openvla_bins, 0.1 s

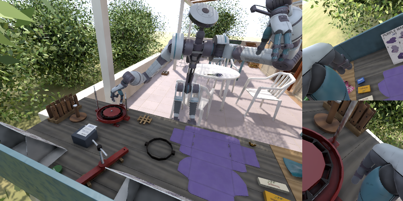R -313 -2 1282, -2 87 49, -99 -6 8, 27, tips 21 25 153, 22 91 155, 9 54 92. L 543 -216 645, -4 87 49, 13 -49 86, 119, tips 21 14 152, 30 -130 154, 6 -130 154. Base. Camera 743, 4 -87 -49

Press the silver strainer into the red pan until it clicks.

129 122 124 128 128 128 67 128 129 128 128 128 128 128 128 128 128 128 128 128 128 128 255 128 128 128 128 128 128 128 128 128 128 128 128
